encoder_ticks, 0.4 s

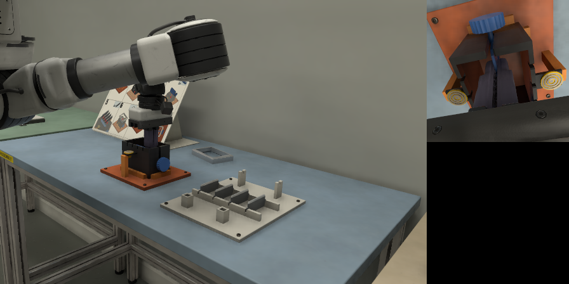R joints 65 105 -89 128 -78 81 158, 617 3 69, 0 0 -100, -100 9 0, 2. Torso joints 564. Base. Camera -67 -678 346, 79 56 -25, 58 -81 4
2783,3247,1031,3504,1166,2969,3841,2,564,0,0,2048

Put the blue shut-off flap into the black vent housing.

2783,3247,1026,3508,1159,2966,3847,0,564,0,0,2048
